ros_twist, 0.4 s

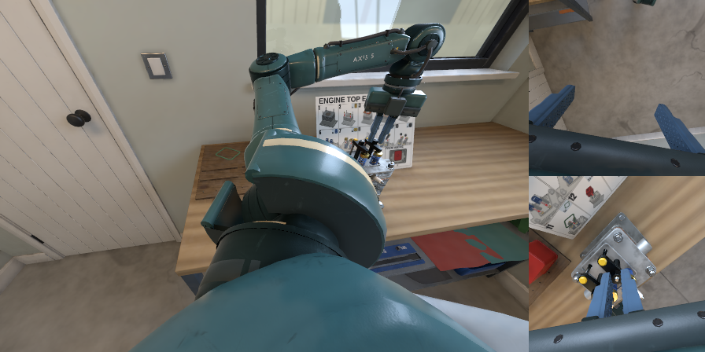R -158 -582 223, -1 0 -100, -99 16 1, 13. L 488 53 225, 0 0 -100, 0 100 0, 110. Base. Head -77 40. Camera 48 -83 454, 17 -75 -64, -98 -22 0

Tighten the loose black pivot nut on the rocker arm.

right_twist: {linear: {x: 0.000, y: 0.000, z: 0.000}, angular: {x: 0.00, y: 0.00, z: 0.00}}
right_gripper: {position: 0.028}
left_twist: {linear: {x: 0.000, y: 0.000, z: 0.000}, angular: {x: 0.00, y: 0.00, z: 0.00}}
left_gripper: {position: 0.110}
cmd_vel: {linear: {x: 0.000, y: 0.000}, angular: {z: 0.000}}
head: {pan: 0.00, tilt: 0.00}
